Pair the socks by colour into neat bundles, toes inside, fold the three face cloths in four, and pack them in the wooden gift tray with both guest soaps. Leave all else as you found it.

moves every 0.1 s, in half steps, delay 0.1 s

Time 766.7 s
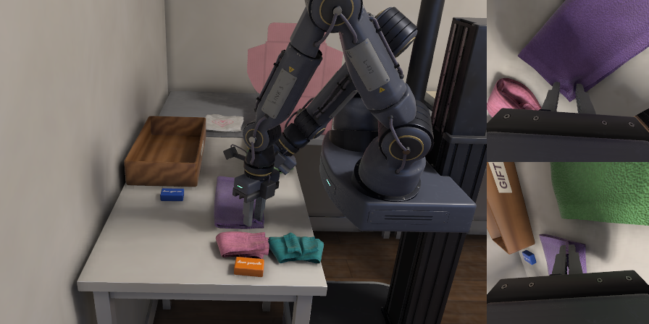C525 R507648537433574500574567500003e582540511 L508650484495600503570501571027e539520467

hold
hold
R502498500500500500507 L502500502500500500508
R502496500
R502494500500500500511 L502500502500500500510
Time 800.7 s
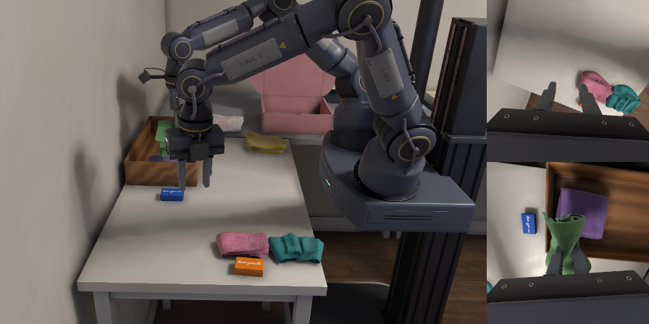C525 R455617542499600500483500599016e523533580 L475615460497600508594500535040e547520450

R453512482499526506500
R465508489499520506500
R479502494499514504500
R490500498
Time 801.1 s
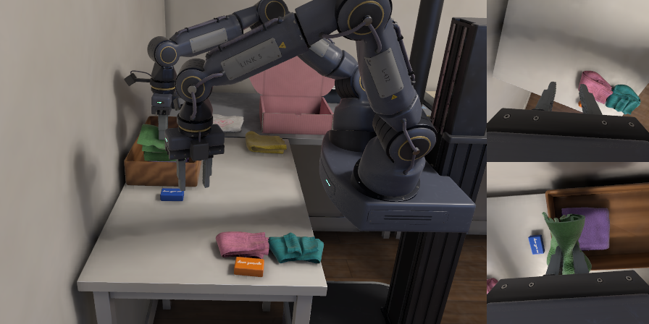C525 R446619539495600500498500600016e517541574 L475615460497600508594500535040e547520450

hold
hold
hold
hold
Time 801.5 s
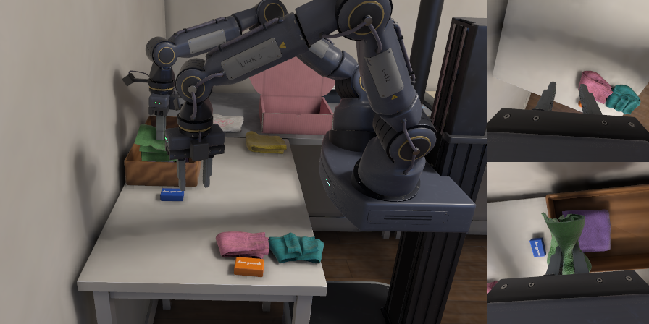C525 R445619538495600500500500600016e517542573 L476615460497600508594500535040e547520450

hold
R504498503
R504498503498504500500
hold
hold
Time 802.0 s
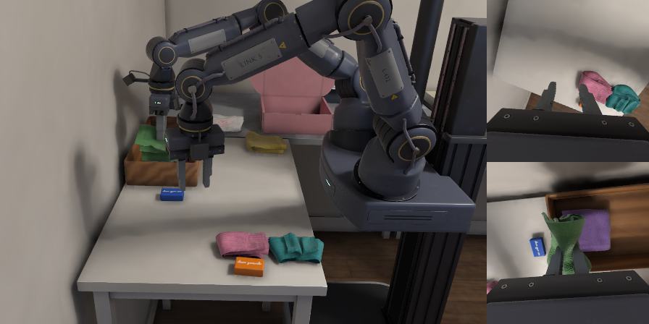C525 R445619538495600499500501600016e517542573 L476615460497600508594500535040e547520450

R502498502
hold
R502500502
R502504502500502500500
R502508502
R501514504
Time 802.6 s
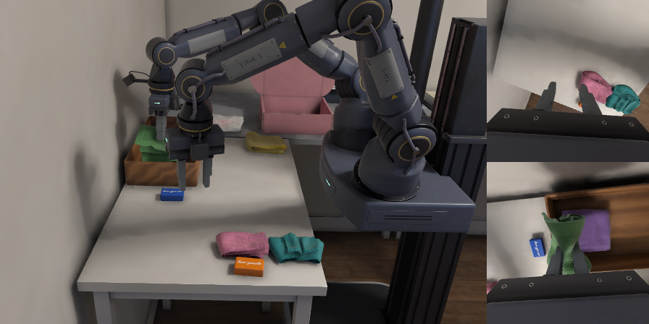C525 R445620539495600499500501600016e517542573 L476615460497600508594500535040e547520450

R500522508500502498500
R500528510
R500530510500502498500
R502530511500502498500
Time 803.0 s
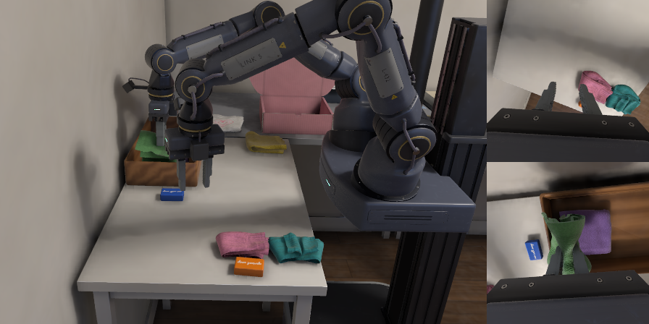C525 R445625540496600500500500600016e515544573 L475615460497600508594500535040e547520450

R502528511500502498500
R502530513500502498500
R502530513500502498500
R504528513500502498500
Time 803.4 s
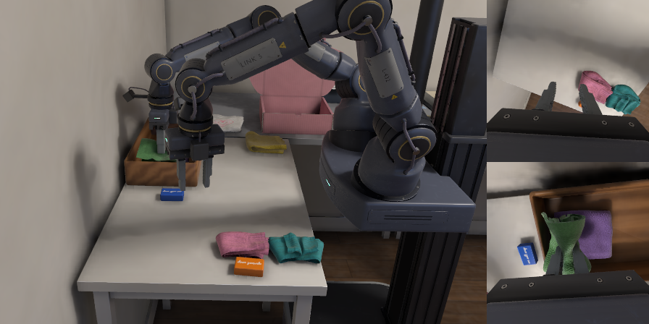C525 R445631542498600500500500600016e514547574 L476615460497600508594500535040e547520450

R503528515500502498500
R503528517500502498500
R501526516
R501522516e491516515
